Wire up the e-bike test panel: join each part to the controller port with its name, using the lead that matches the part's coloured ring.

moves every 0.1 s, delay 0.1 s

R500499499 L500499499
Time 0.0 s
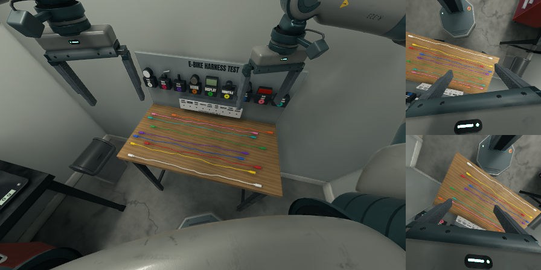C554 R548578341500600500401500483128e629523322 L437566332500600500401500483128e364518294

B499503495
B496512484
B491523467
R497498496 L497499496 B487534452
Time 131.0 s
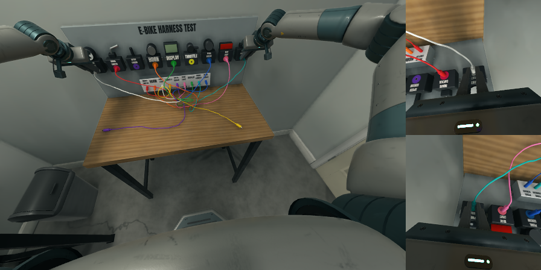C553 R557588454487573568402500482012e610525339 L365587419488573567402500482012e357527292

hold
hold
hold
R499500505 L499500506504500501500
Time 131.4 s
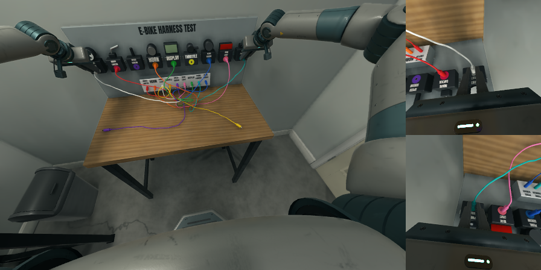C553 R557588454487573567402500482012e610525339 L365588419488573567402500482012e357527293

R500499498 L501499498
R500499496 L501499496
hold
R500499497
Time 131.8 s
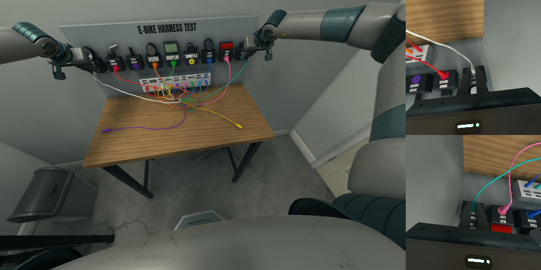C554 R558587451488571569402500482012e613524335 L365587416487571569402500482012e355527287

hold
hold
R500499498500500500516 L501498498500500500516
hold
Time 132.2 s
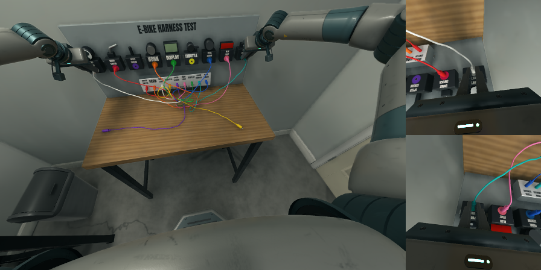C554 R558587450487571570402500482013e615524334 L365587415487571570402500482012e355527285

hold
L500498498
hold
R500498498 L500499498
R501497496 L501497497
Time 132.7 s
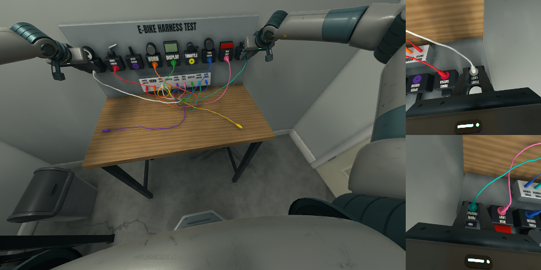C554 R558587450487571569402500482028e615524334 L365587415487571569402500482028e354527285

R502492489500501500500 L502493492
R502487482500503500500 L503489486500499500500
R501485473500509500500e504486493 L505487479500494500500
R500487467500516500500e499483495 L506487474500489500500
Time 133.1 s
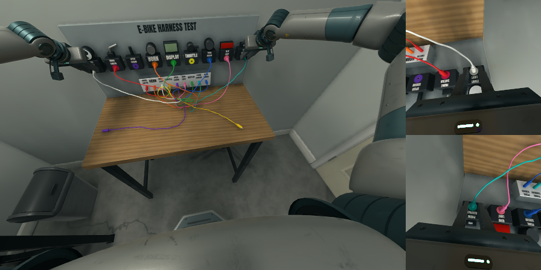C554 R558585447489571570401500484028e617522331 L366585412487571569402500481028e353525282

R498490464500521500500e493481498 L507489472500485500500
R497495463500524500500e488486503 L507493471500483500500
R495499462500525500500e483488507 L509498471500482500500e505489502
R494503462500525500500e478490510 L510502471500481500500
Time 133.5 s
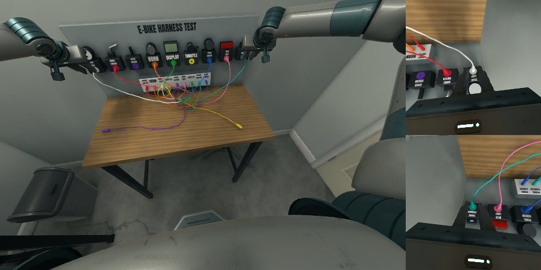C554 R558582435505571571400500507028e615516331 L368582404476571566406500465028e352522281

R492507462500525500500 L511506472500481500500
R492510463500525500500 L510509473500481500500
R490512463500525500500 L510512474500482500500
R490514464500525500500 L510514475500482501500
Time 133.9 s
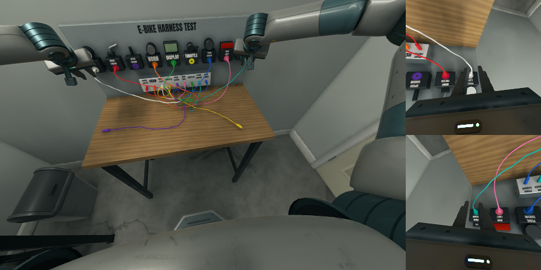C554 R555585423524570567406499535028e607513335 L371584395462571560416501446028e355520283

R490515464499525500500 L510516475500482500500
R490516465499525500500 L510517476500481500500e515500521
R490516465499525500500 L510518476499481500500
R490517465500525499500 L510518477499481500500
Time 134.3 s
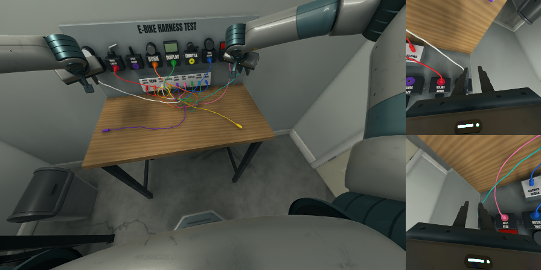C554 R552590412542571557420499560028e595514340 L375590387450570551429501429028e358520288

R491518466500525499500 L510519477499482500500
R491519467500525500500 L509519478500482500500
R491520467500525500500 L509520478500482500500
R491520467500524500500 L509521478500481500500
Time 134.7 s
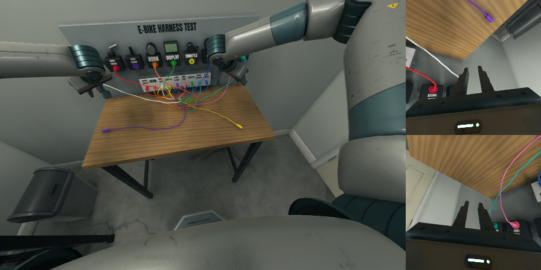C554 R548596401557571543440500580028e584518345 L377597380441571539446500416028e363523295

R491520467500524500500e468516511 L509521479500481500500
R491521468500524500500e469516510 L509521480500481500500e519512522
R491521468500525500500e467510508 L509521480500482500500e518512521
R491522468499525500500e469511507 L508522480499482500500
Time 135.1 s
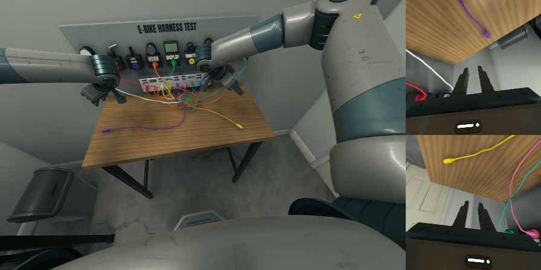C554 R545603390566571525465499594028e574522349 L380604373434571525465501406028e368526301

R493522468499525500500e474513506 L507522480499482500500
R494523469500525500500 L505523480499482500500
R496524469500525500500 L504523481500482500500
R497525470500524500500 L502524482500482500500
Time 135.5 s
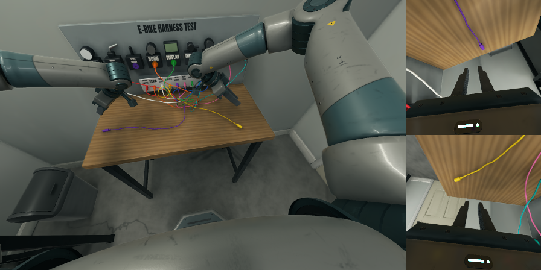C554 R543611380571571505493500600028e567527350 L382612367430571511485500401028e372532306

R500524471500523500500 L499523483500482500500
R503523473500522501500 L495522484500483501500
R507520478500519501500 L493518487500486501500
R509516483500516501500 L491514490500489500500
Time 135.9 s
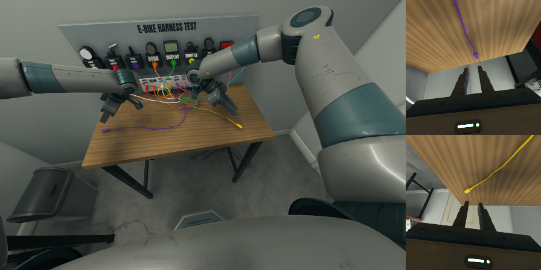C554 R542618372570570489516500599028e566532351 L382619362430571498503500400028e374537308

R510513488500510500500 L491510494500493500500e501508502
R509509491500506500500 L492507496e501503501
R507505495 L495504498e501502501
hold
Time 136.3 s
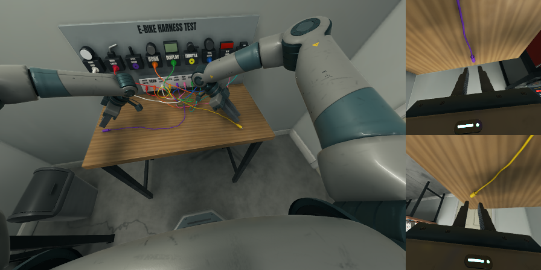C554 R545624367567571478531500595028e570537352 L378624360430571490513500401028e374540309

L500499499
hold
hold
R505507496500500500509 L497507498
R510516494 L493516497
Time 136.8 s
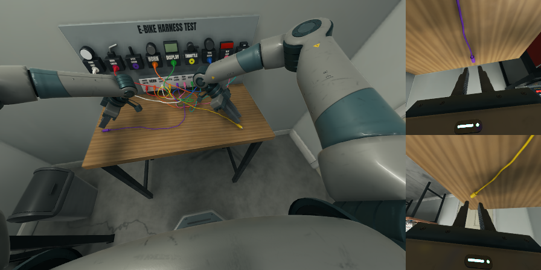C554 R546624367567571478531500595028e570537352 L378624359430571490513500401028e374540308

R513524493 L492524496
R512527494 L493527497
R508523496 L496523497
R505518497 L498517498
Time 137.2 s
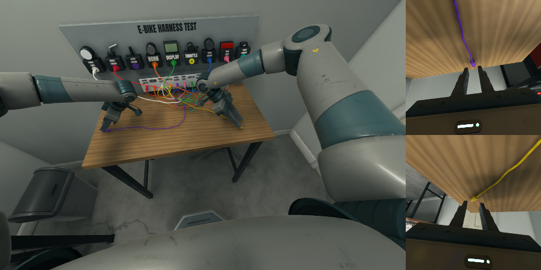C554 R549632365567571478531500595037e573542352 L376632359430571490513500401028e373546308

R502509499
L500503499
hold
hold
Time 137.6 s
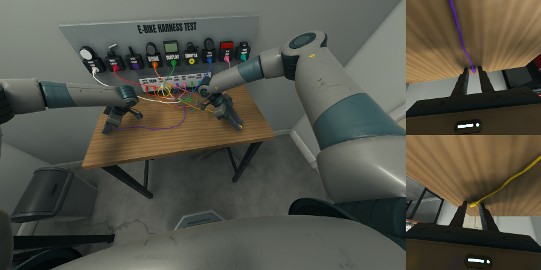C554 R550635365567571478531500595037e573544352 L375635359430571490513500401028e373547308

hold
R500500499500500500463 L501499499500500500472
hold
hold
hold
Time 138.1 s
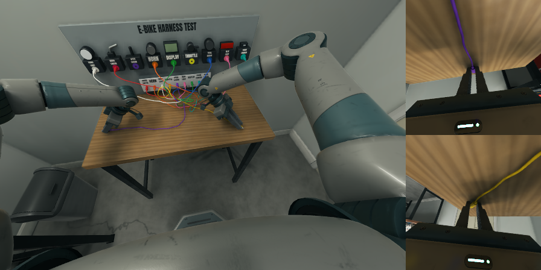C554 R550636365567571478531500595013e572544352 L375636359430571490513500401012e373547308

hold
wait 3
R501491499500497500500 L501491499501502500500e500494500
R500481499500493500500 L501483499501504500500e497488497
R499468501500487500500 L501472500500509500500e493481493
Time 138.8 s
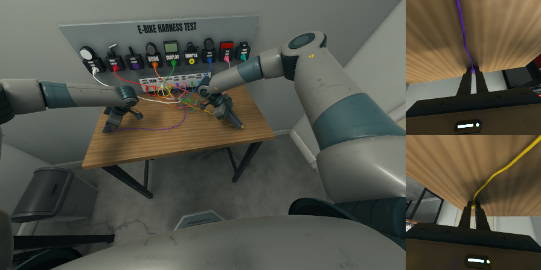C554 R550635365568570479530500595012e573542352 L375635358430571491512500401012e372546308

R497461501500482500500 L501466500500513500500e491476490
R495455504500478500500 L503461502500516500500
R492454506500477500500e497464495 L505459504500517500500
R489456510500476500500e495463494 L507460506500517500500
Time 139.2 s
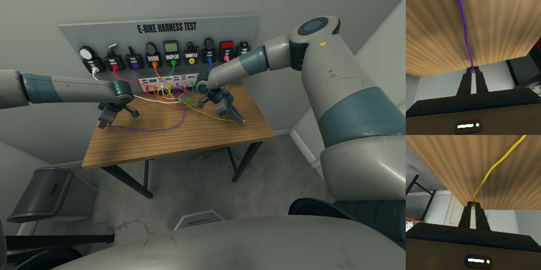C554 R549624366570571491513500599012e573534351 L376625359429571500500500400012e369539305

R486458513500476500500 L508460509500518500500
R482462517500475500500 L510463511500518500500
R478464519500476500500 L512464513500518500500
R475469522500476499500 L516466516500518501500
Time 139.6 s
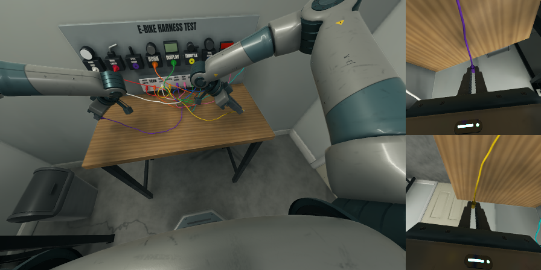C554 R545610370570571511485500599012e572522349 L378613362431571515479500402010e366530300

R472473524500476499500 L518469519500518501500
R470477526500475500500 L521473522500518501500e504483499
R469480528500475500500 L522476524500518500500e505484500
R468482528501475500500 L524479525500518500500e505487501
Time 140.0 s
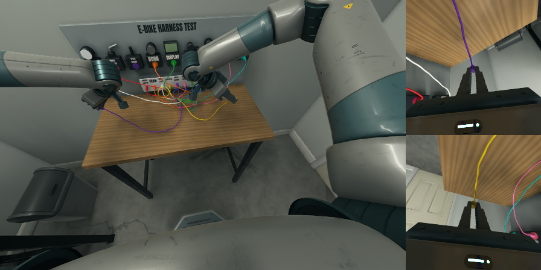C554 R534600379563571531455501589012e567514347 L384602369436571530457500410012e366523298

R468484528501475500500 L525481526500519500500e506490502
R468485528501475501500 L526482527500519500500e506492503
R467485529500475501500 L526483528501519500500e506493503
R467486529500475501500 L526484528501518500500
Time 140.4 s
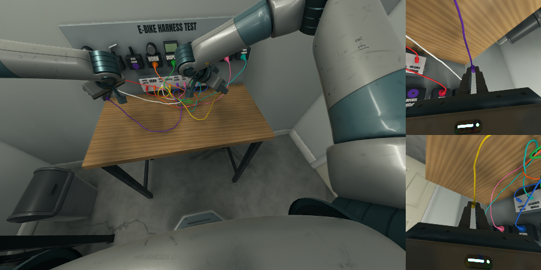C554 R525595388554570546434501575012e565512346 L391596377443571541441500419012e368520298

R467487529500475500500 L526485527501518500500
R467488529500475500500 L525486528500518500500
R467488529501475500500 L526486528500519500500
R467489529501475501500 L526488528500519500500
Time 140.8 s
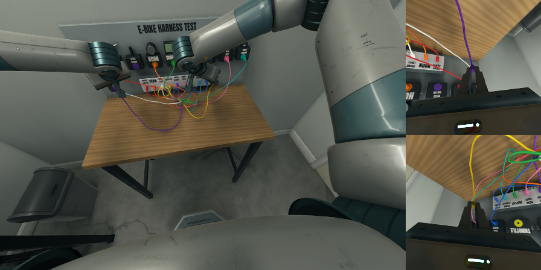C554 R513591398539571559416501554012e565510345 L399592386452571553426500433012e369518299

R467489529501475501500 L527489529501519500500e505498504
R467491530500475501500 L526490530501519500500
R468492532500475500500 L524490532501519500500
R470493534500475500500 L520492533500518499500
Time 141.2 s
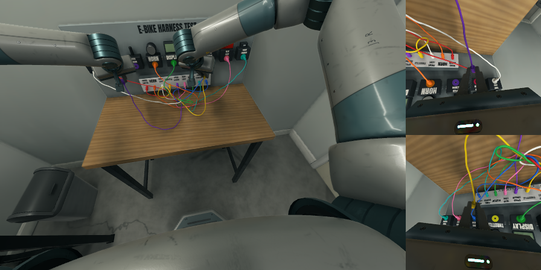C554 R501588409518571568403500525012e567510345 L409588398466570562412500453012e371517300

R472495535500475501500 L517495534500518499500
R475497535501476501500 L513497535500518500500
R479499534501478501500e507513504 L509498534501517500500e505508507
R484500532501482501500 L505499531501513500500
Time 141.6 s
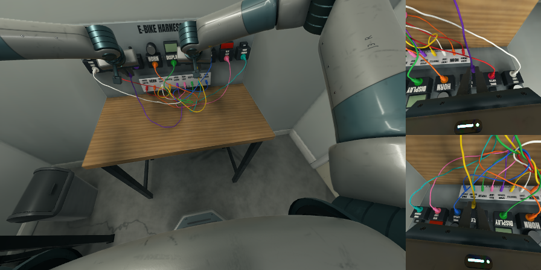C554 R491587421498571570400501497012e570513346 L414587409480571567404500472012e372519302

R488500529500487501500 L502500527501508500500
R492501523500492500500 L500501520
R495501517 L500501514
R498501509 L499500507
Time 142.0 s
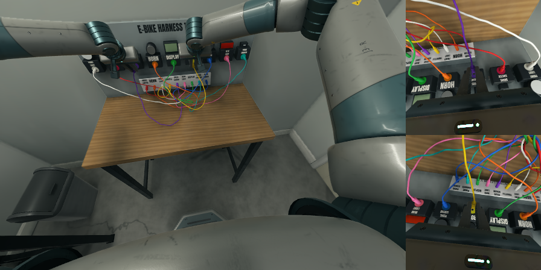C554 R487587431488571569402500482012e569516347 L415587418487571569402500481012e374521304

hold
R501499500
L501498499500501500500
L501499499
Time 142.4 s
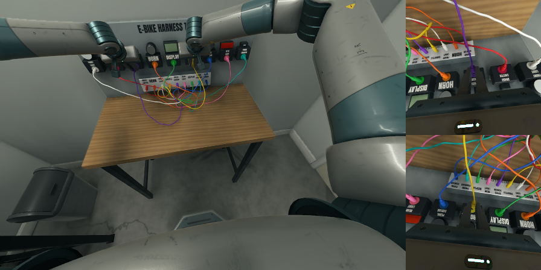C554 R487587432487571569402501482012e569517347 L414587420487571570402500481012e374521305

R501499499500500501500
hold
hold
R500499502 L500498503
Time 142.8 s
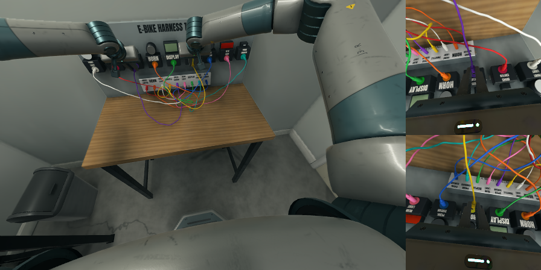C554 R487587433487571569402500482012e569517347 L414587420487571570402500482012e374521305

R499499507 L499498508
R498499513 L498499514
R498500517 L498500517
R497500519 L497500519e514505513
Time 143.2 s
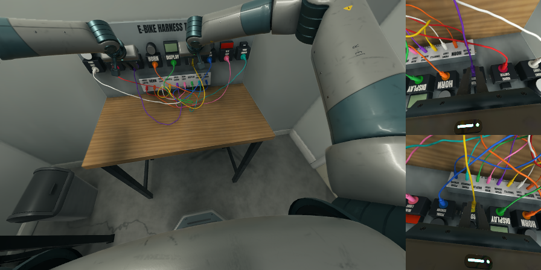C554 R486587435487571569402500482012e568518348 L414587422487571569402500482012e375522306

R497499520 L496499519
R497499519 L497499518
hold
hold
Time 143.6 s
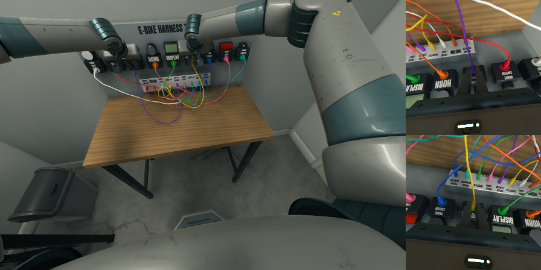C553 R485588440488573567402500482012e563521351 L413588428487572568402500482012e379523312

hold
R499499504 L499499505
R500499497 L500499497
R501499495 L500499496
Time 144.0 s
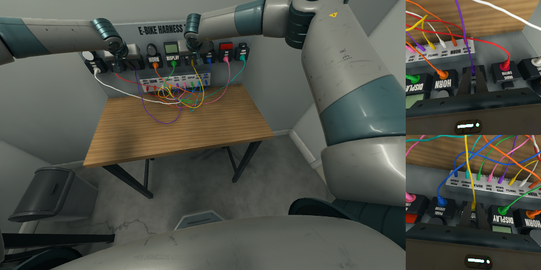C553 R485588440488573568402500482012e564520351 L413588427487572568402500482012e378523311

L501498496
hold
hold
hold
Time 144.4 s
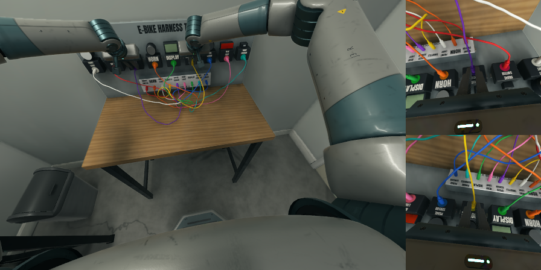C554 R486588437487571569402500482012e567519348 L414587425487571569402500482012e377522307

hold
hold
L501498495
L501497494
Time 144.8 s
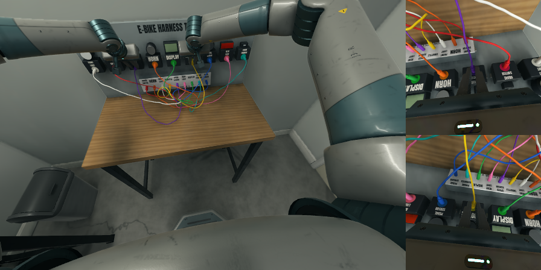C554 R486588437487571570402500482012e567519348 L414587425487571570402500482012e377522307

hold
hold
hold
hold
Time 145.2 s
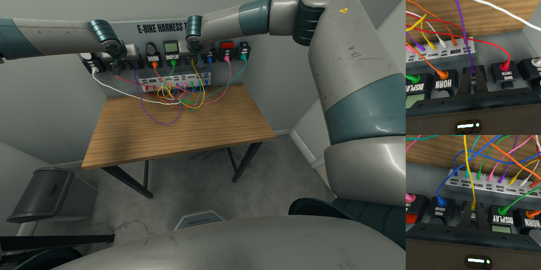C554 R486588437487571570402500482012e567518347 L414587424487570570402500482012e376522306

R501499496500500500533 L501497495500499500510
L501498496
R501497496
R501496497
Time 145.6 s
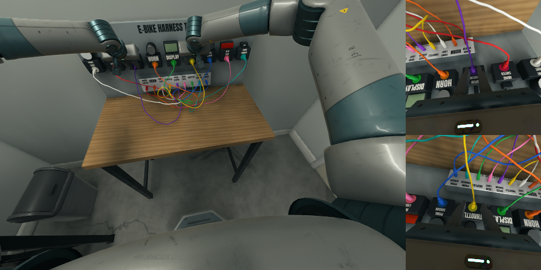C554 R486587436487570570402500482045e567519348 L414587424487570570402500481022e376522307

R502493493 L500501499
R504488486 L501500498
R509478474 L501498495
R516472464 L502497494
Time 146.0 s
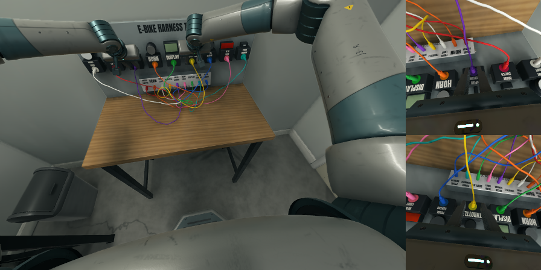C554 R487585434487571570402500482045e568517347 L414587424487571570402500481022e376522306

R526473459e532475486
R534479459
R540486462
R541490465
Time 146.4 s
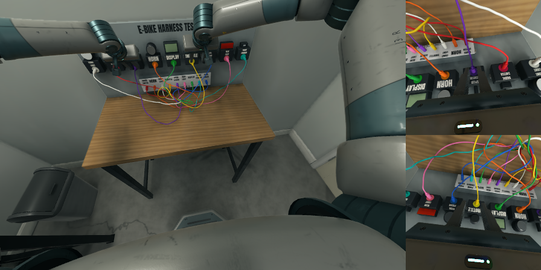C554 R496577420487570570402500481045e582508342 L414587423487570570402500481022e376522306

R537493470
R531494475
R523495481
R515497487
